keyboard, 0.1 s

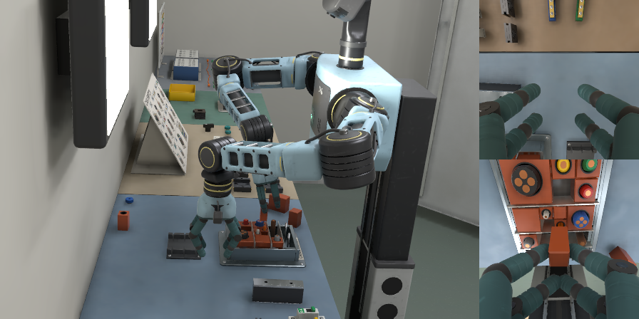R 128 708 1507, 25 97 2, -3 -1 100, 13, tips 19 -14 130, 19 15 131, -19 6 128, -19 -5 127. L -14 672 1195, 0 100 -1, -100 0 -5, 38, tips 19 27 131, 19 -27 132, -19 -27 131, -19 26 131. Base. Camera 1722, 2 36 93, 100 -6 0

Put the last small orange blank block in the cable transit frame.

R> d1 s2 x13 L> x1
